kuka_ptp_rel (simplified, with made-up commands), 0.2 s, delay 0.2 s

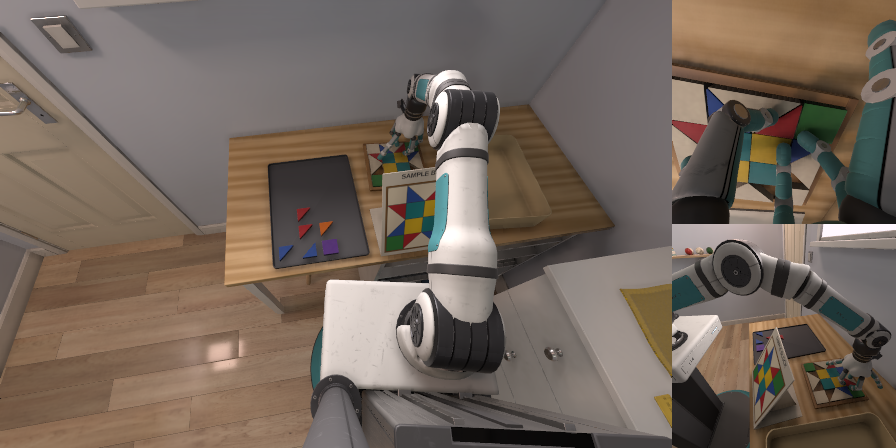R joints 3 64 59 0 57 123, 756 -40 34, 0 0 -100, -60 -80 0, 32, tips 0 -24 146, 107 -34 134, 14 20 146, -15 20 146, -106 -35 135. Torso joints 672. Base. Camera 7 189 818, 46 2 -89, 4 -100 0

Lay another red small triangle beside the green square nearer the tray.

PTP_REL {A1 -1.25, A2 -2.98, A3 4.65, A4 -0.02, A5 -1.65, A6 -6.02}
GRIP(31.2)
SET_thumb({thumb_x 0.0, thumb_y 1.5, thumb_z -0.4})
SET_index({index_x -1.5, index_y 0.3, index_z 1.2})
SET_little({little_x 1.1, little_y 0.4, little_z 0.7})
